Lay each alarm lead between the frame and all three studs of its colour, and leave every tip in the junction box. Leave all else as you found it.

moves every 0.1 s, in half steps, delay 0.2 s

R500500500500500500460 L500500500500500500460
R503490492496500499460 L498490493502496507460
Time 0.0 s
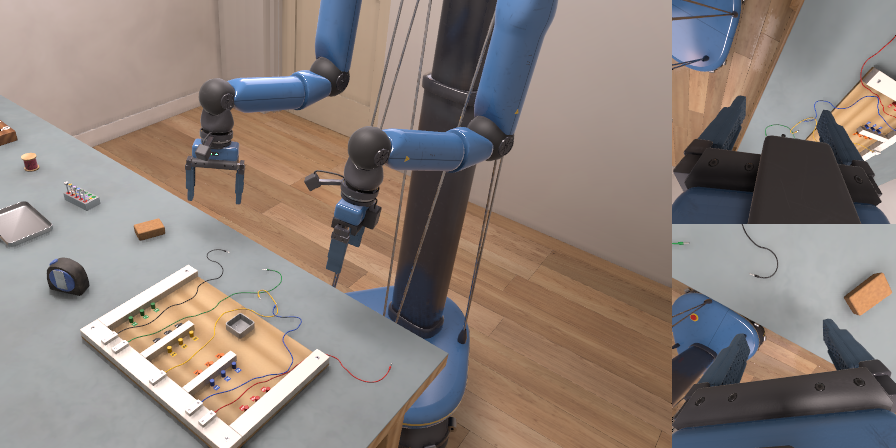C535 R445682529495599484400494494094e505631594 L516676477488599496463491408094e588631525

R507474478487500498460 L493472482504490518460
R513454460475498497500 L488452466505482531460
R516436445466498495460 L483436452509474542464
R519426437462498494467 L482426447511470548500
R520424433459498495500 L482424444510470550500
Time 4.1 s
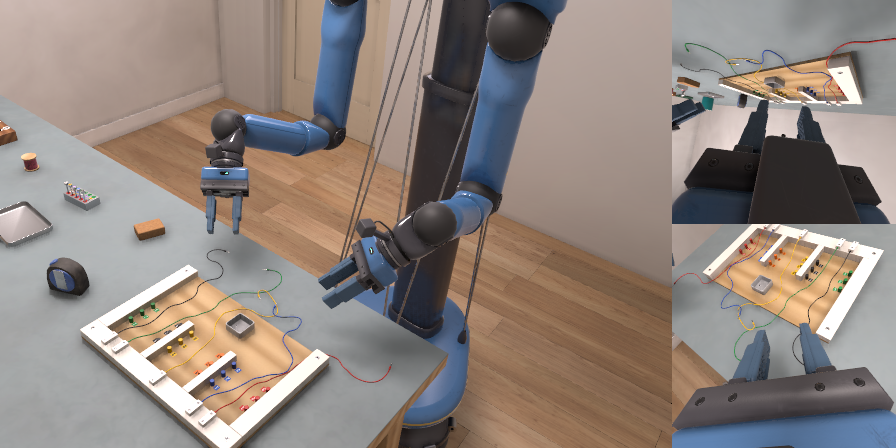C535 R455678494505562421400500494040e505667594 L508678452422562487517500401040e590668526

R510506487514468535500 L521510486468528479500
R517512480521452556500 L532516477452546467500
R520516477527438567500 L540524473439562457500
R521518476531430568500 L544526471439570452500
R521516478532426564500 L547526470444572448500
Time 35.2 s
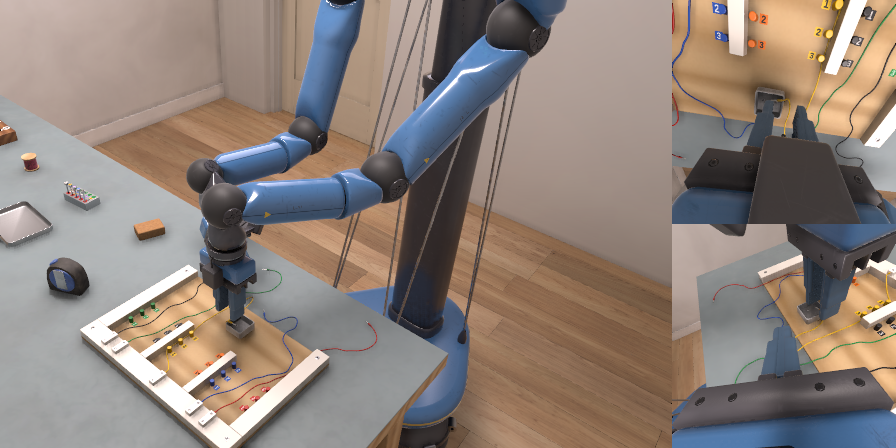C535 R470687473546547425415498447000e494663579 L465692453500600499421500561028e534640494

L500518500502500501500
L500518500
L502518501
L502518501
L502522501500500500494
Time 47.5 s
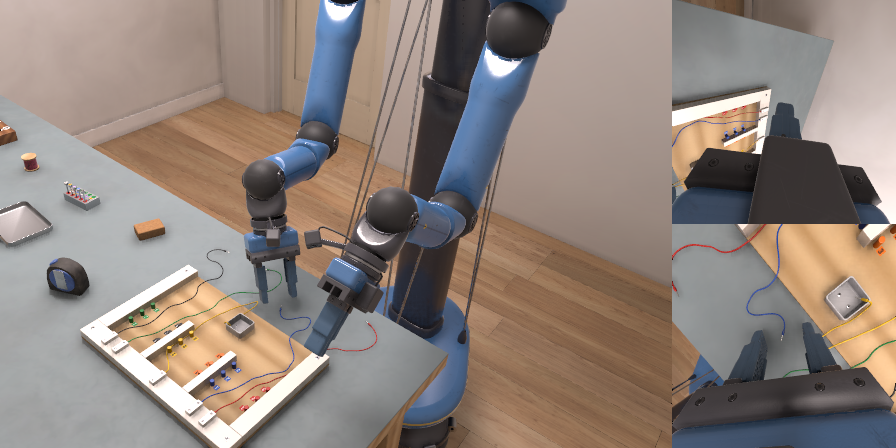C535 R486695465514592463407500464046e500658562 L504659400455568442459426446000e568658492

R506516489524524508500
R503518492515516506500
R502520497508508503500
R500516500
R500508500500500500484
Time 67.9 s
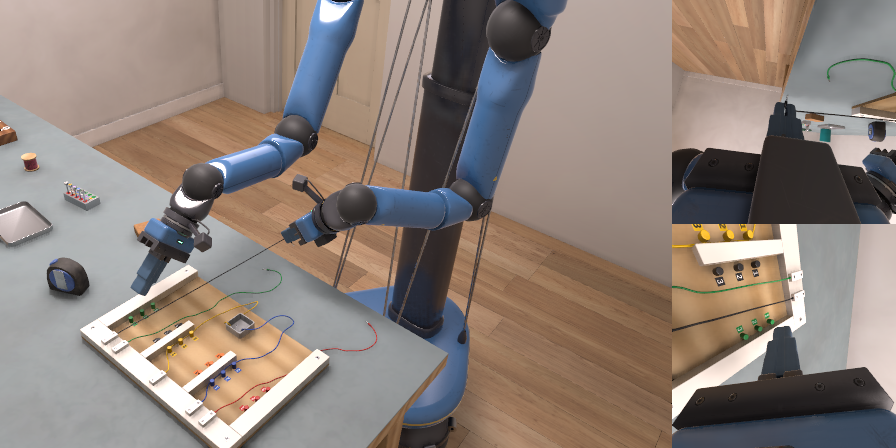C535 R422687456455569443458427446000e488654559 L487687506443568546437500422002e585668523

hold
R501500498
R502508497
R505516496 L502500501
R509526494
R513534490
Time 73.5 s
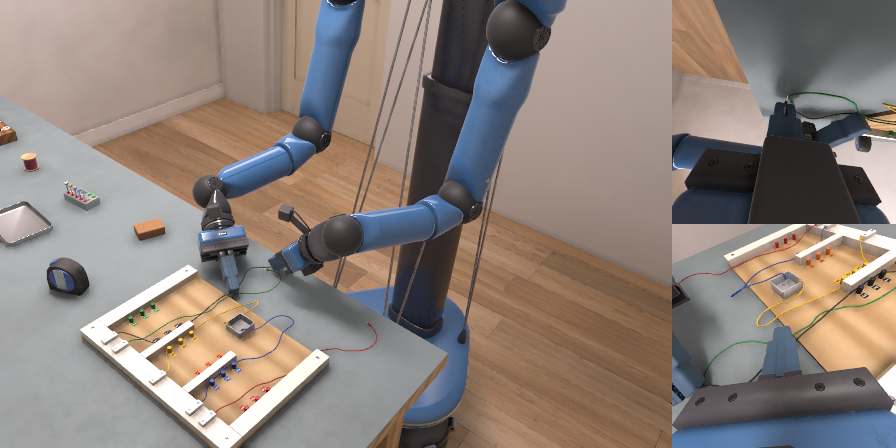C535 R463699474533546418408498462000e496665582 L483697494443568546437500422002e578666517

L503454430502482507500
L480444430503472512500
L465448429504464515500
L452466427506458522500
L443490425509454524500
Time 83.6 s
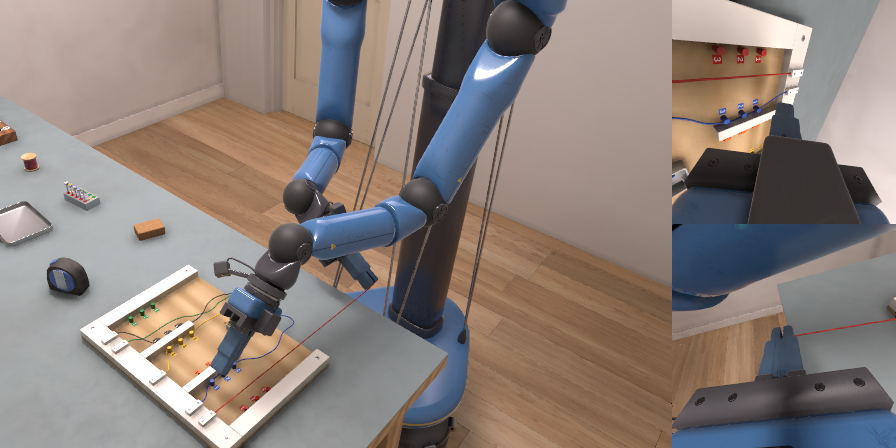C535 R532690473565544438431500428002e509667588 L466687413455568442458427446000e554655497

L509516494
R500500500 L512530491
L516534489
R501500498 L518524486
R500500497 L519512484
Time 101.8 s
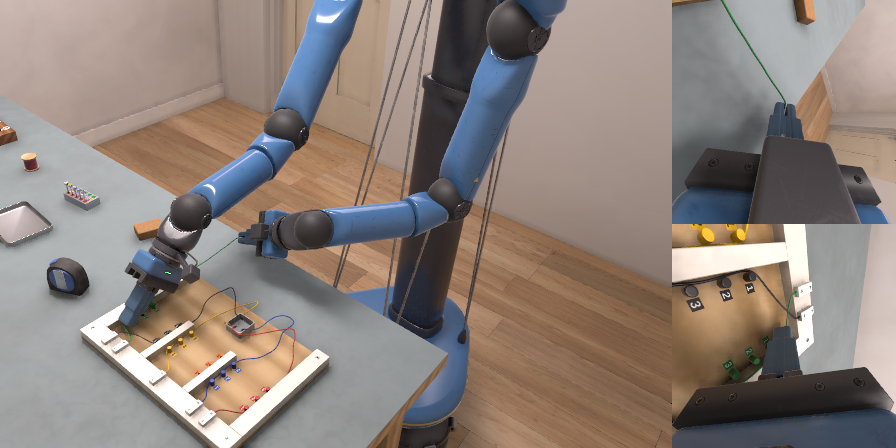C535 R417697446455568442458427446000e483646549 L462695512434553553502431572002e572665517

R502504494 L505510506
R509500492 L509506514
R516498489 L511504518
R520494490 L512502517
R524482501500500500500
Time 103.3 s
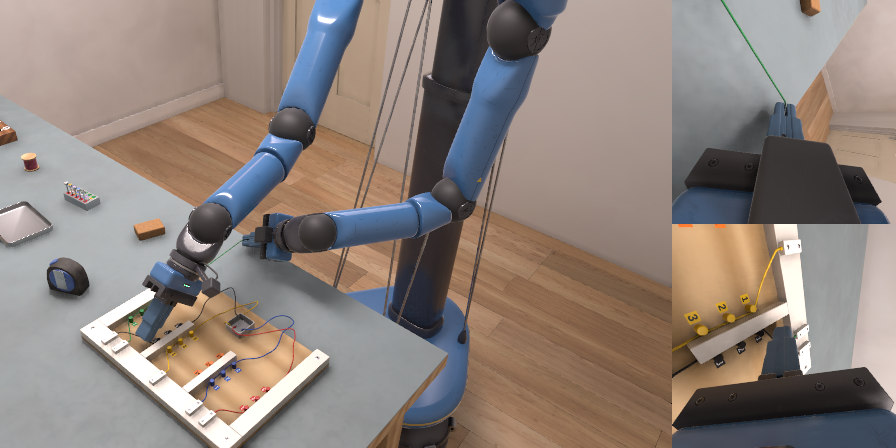C535 R428696436455568443458427446000e486642542 L464698514434553553502431572002e575666519

R504460518
R490454537
R471456556
R461462563
R463470557
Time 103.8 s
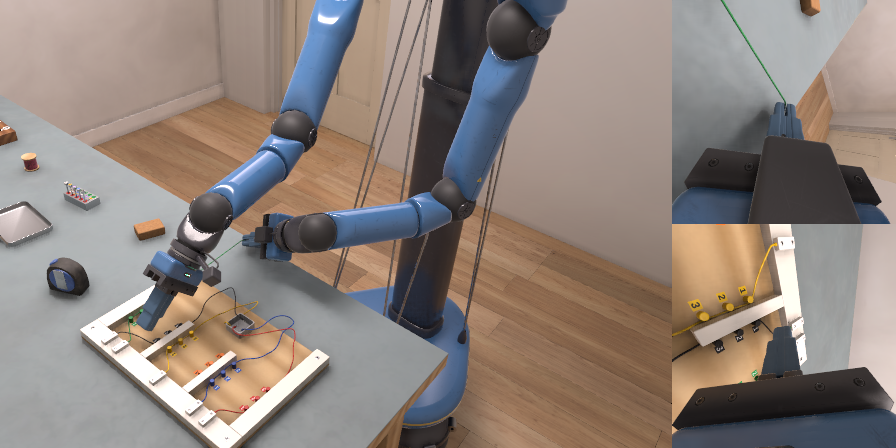C535 R428690440455568442458427446000e487647547 L464698514434553553502431572002e575666519

R475482536
R488492516
hold
R500498500
hold
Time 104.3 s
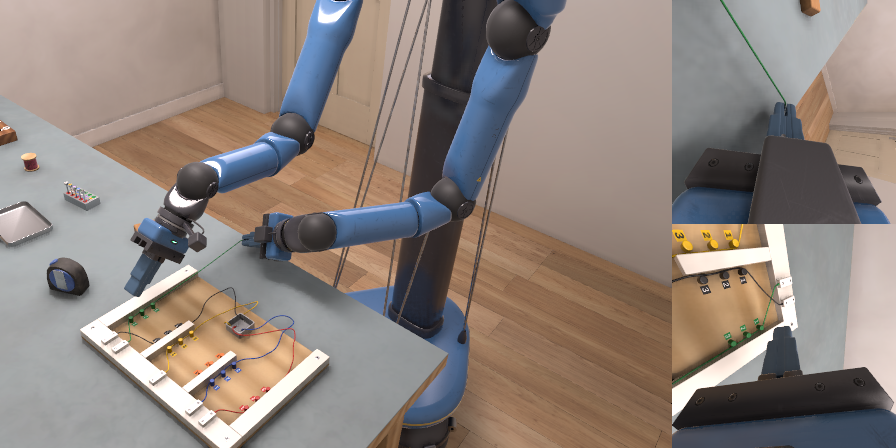C535 R420684452455568442458427446000e486652555 L464698514434553553502431572002e575666519

hold
R515502514496498482500 L506500495
R533506527490496460500 L515500486
R549510541487492438500 L523498480
R563510552483490422500 L527498473
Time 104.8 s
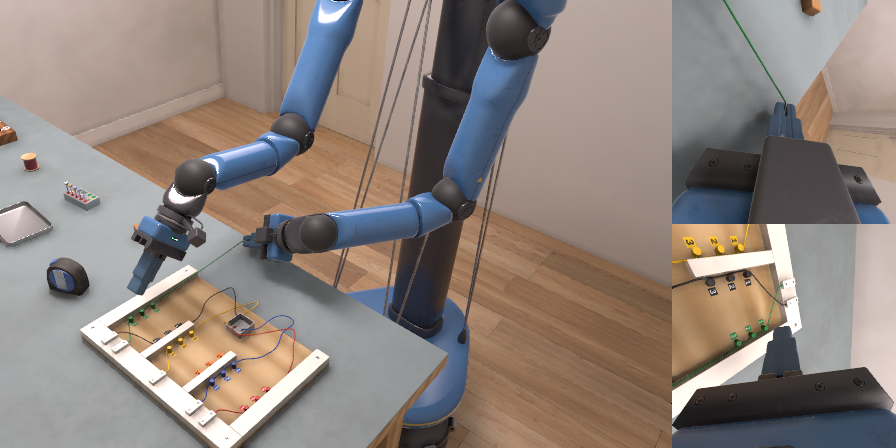C535 R422684454462571441452430447000e486652556 L465698513434553553502431572002e575666519

R569512559482490414500 L528498469
R569514559481488411500 L528498469
R564514555482488414500 L523500475
R559518551481490421500 L519502482
R543524539486492445500 L510500490
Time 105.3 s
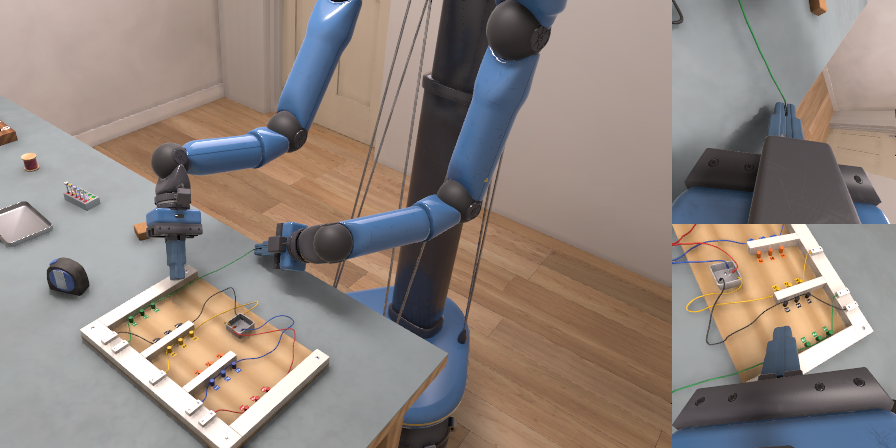C535 R439687468522566428418472450000e482656567 L473697505434553553502431572002e578667519

R526532525492494467500 L504500495
R513538512 L504500491
R505538506 L511498478
R503526502 L523494452497498500500
R502512501500500500500 L530486430493494500500
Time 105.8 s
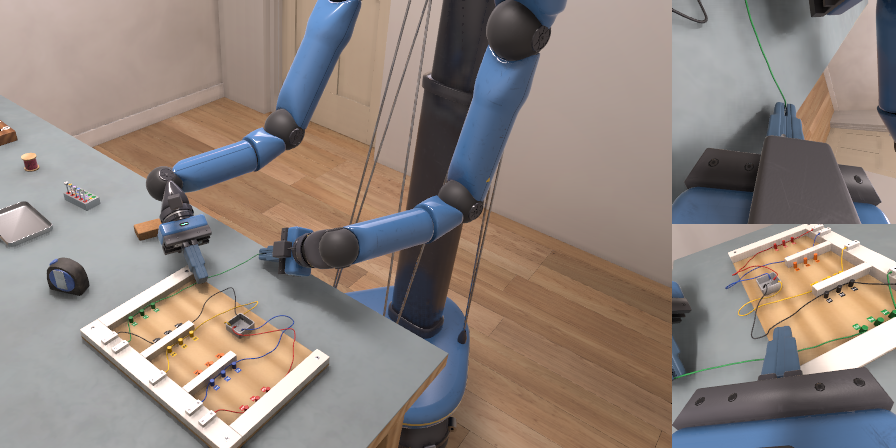C535 R448696476546547425415498447000e480658572 L475698502434553553502431572002e579667518

R502506501 L522466424484488501500
L509448424474480501500
L496446422463472503500
L485456416453466503500
L476476412444464501500
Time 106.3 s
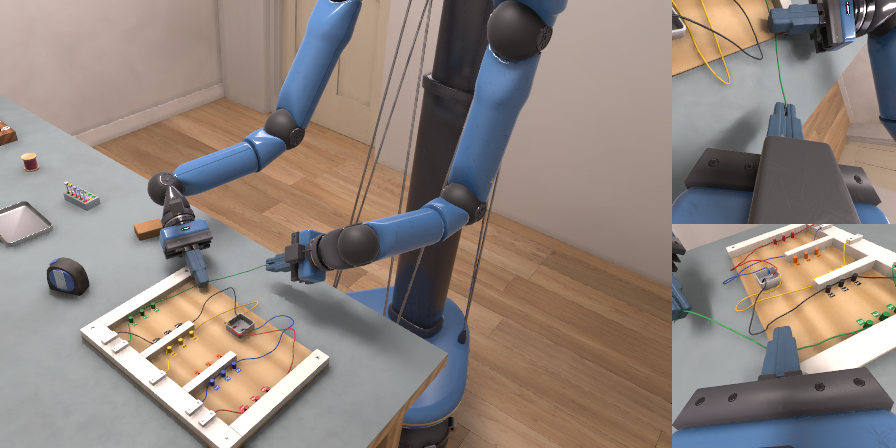C535 R448698476546547425415498447000e480657572 L480689483428559536493442581002e579666516

L470492410440464500500
L460506416444468498500
L453512425452476497500
L457514441465484497500
L466512455480490497500
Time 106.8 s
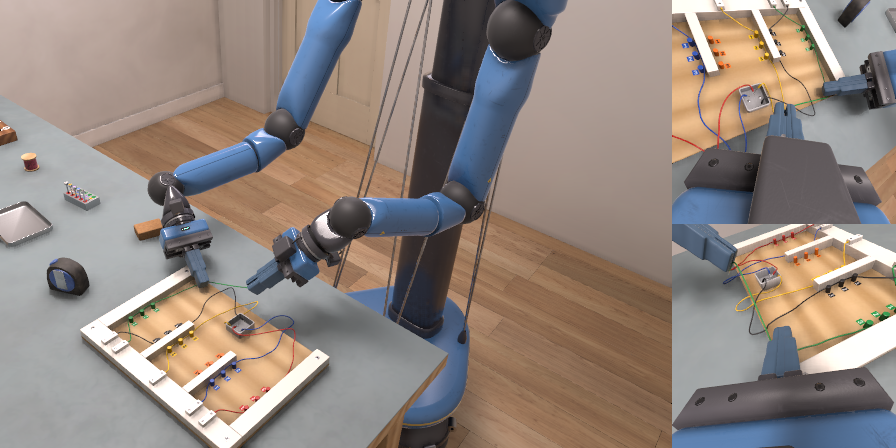C535 R448698476546547424415497447000e480657572 L472686460425564482466487593002e579667518

L485508469490496500500
L500504480
hold
hold
L502500497
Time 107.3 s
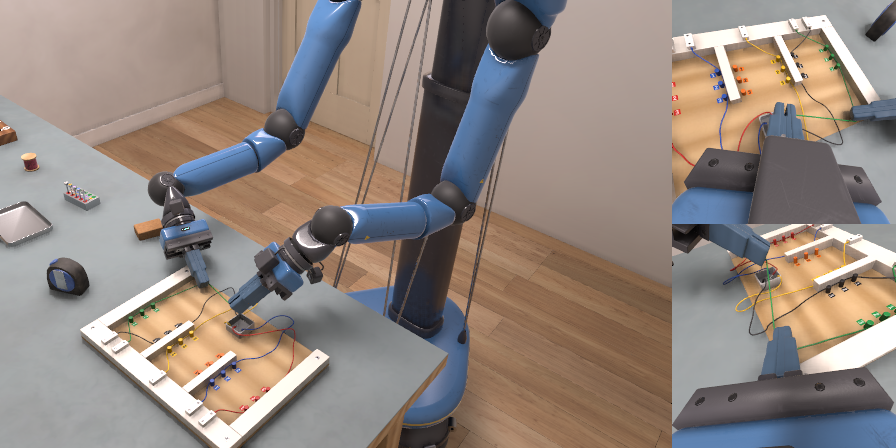C535 R448698476546546424415498447000e480658572 L467688451427561469461500592002e574665515

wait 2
R498500499
R499492494 L502502497
R494474498 L502506497
R491456506 L500510500
R490448513 L500512503
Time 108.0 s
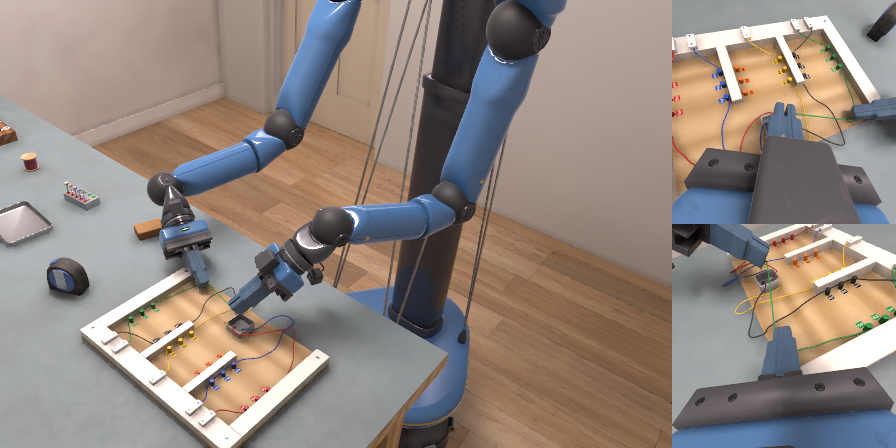C535 R448696475546547425415498447000e480657572 L467689450427561469461500592002e574665515

R492452514 L500514503
R494468511 L500518500
R496486505 L500518500
hold
L500502500500500500511
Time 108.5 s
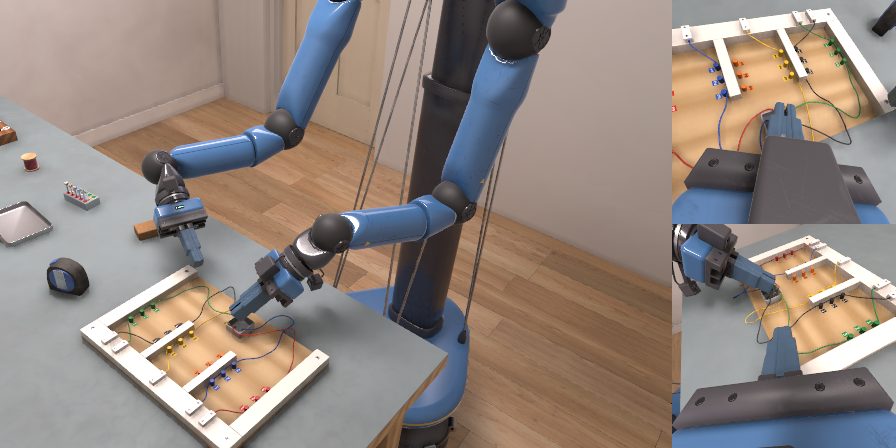C535 R446685478546547425415498447000e480658573 L467693450428561469461500592002e574666515

hold
hold
hold
hold
hold
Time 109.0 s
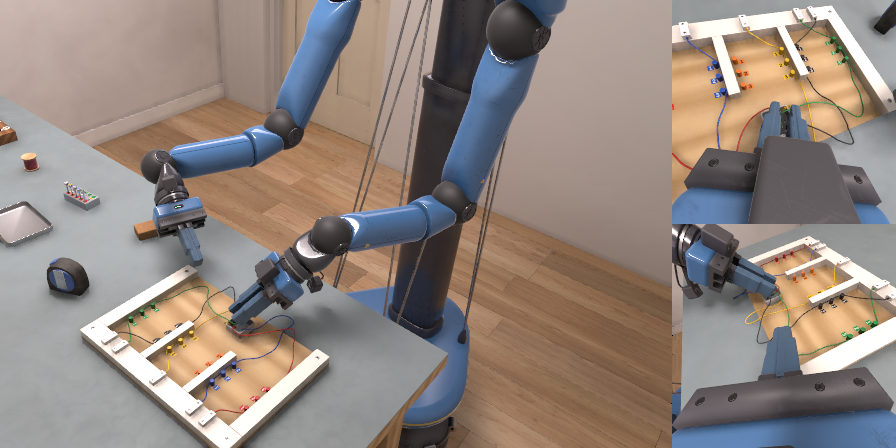C535 R445685478546547425415498447000e479658573 L467693450428561469461500592013e574666515

hold
hold
R517492510504504501540 L502492501
R536482522510508503540 L502480501
R553474529514510505540 L506468502
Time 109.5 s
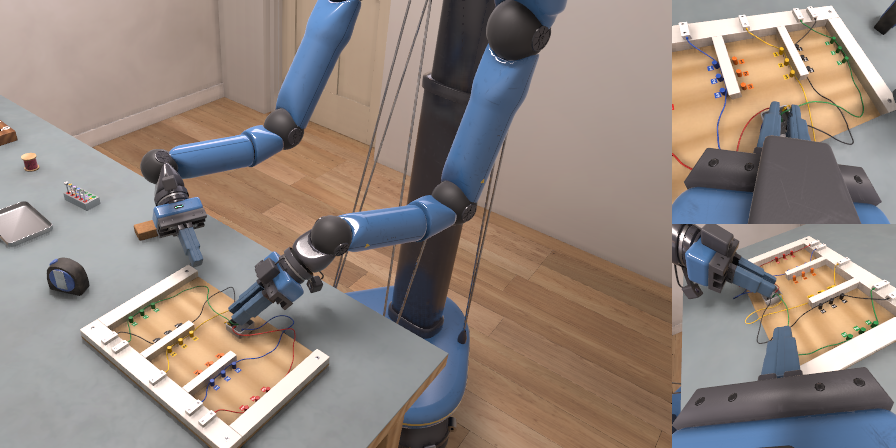C535 R446685478546547425415498447000e479658573 L467693450428561469461500592013e574666515

R556472532515512506540 L514460501500500500540
R539482521511508506540 L533458499500500500540
R516492509504502501540 L554456498500500500540
R504500501501500498540 L570456497500500500540
R500500500500500500540 L578456496500500500540
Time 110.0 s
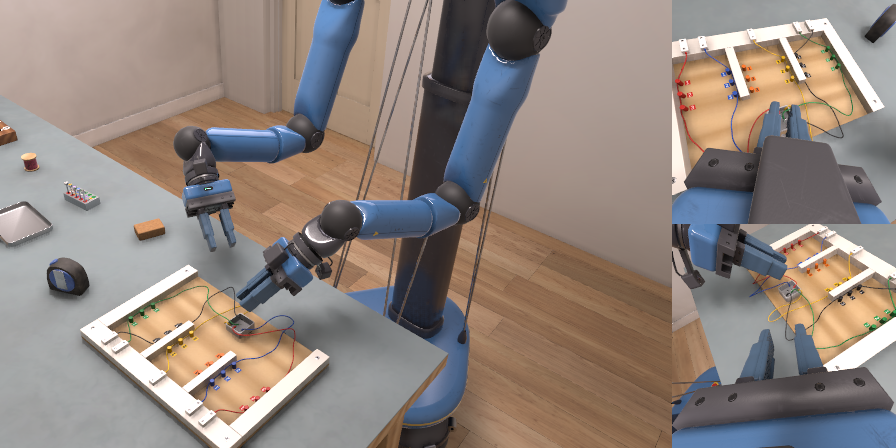C535 R457680485537557427411500455036e492663581 L473684450427561469461500592013e576666516

R500500500499500502536 L568464499501500498540
R500498500 L553474499500500500540
L528486499500500500537
L507496500
hold
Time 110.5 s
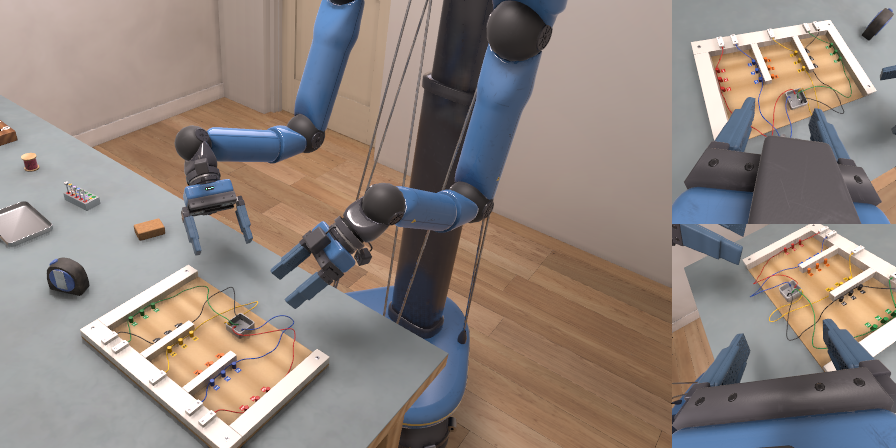C535 R458680485537557427411500455094e492664582 L490674450427561469461500592079e584667521

hold
hold
hold
hold
hold
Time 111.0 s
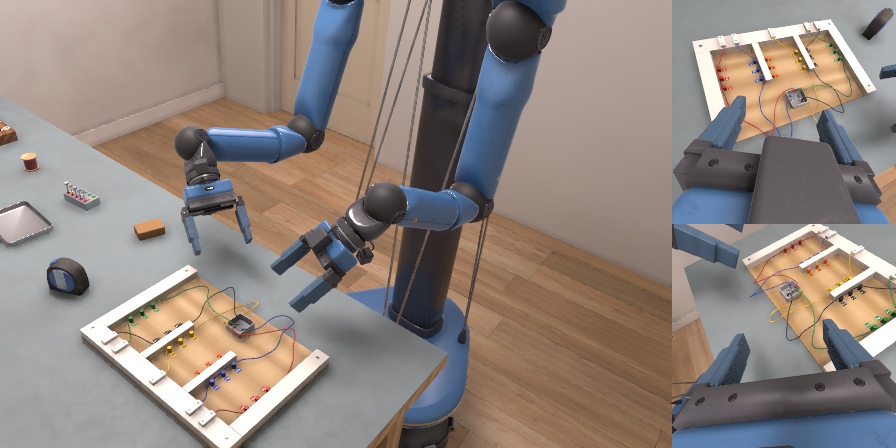C535 R457680484537557427411500455094e492664581 L490674450428562469461500592094e585667521

hold
hold
hold
hold
hold
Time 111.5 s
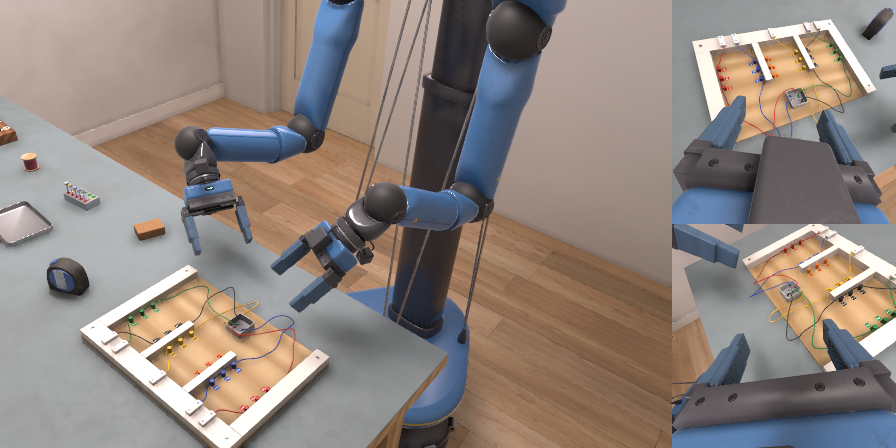C535 R457680484537557427411500455094e492664581 L490674450428562469461500592094e585667521

hold
hold
hold
hold
hold
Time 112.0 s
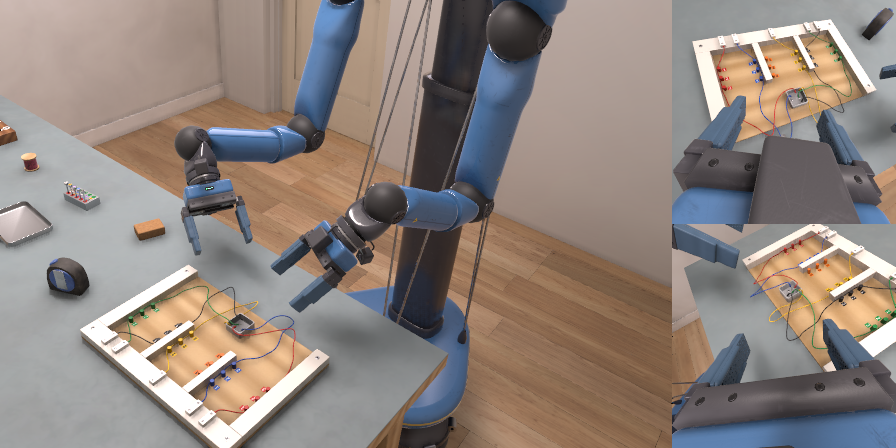C535 R458680484537557427411500455094e492664581 L490674450428562469461500592094e585667521

done
